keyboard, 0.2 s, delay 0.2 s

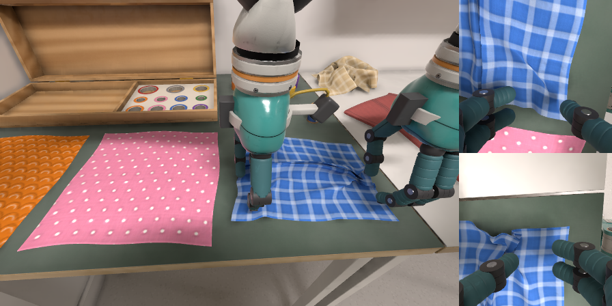R 220 221 186, 1 100 1, 5 1 -100, 30, tips 0 -24 145, 12 23 146, -12 23 146. L 31 224 185, -1 100 1, 6 1 -100, 41, tips 0 32 146, 12 -26 147, -12 -27 147. Base. Head -3 42. Camera 265, 0 67 74, 100 0 0

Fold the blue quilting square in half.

L> s1 x13 thumb 0 -3 1 index 0 -1 1 middle 0 -1 1
